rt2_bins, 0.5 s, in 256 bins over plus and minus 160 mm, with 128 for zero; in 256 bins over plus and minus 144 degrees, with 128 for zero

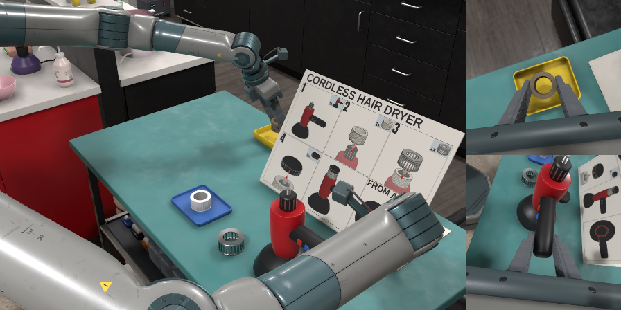R 701 -265 125, -4 64 -77, 93 30 20, 34. L 846 339 58, 40 6 -91, 13 -99 0, 48. Base. Camera 344 -876 770, 24 81 -53, 95 -30 -3

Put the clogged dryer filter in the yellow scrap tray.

0 128 128 128 128 128 128 208 131 124 103 128 128 128 180 128 128 128
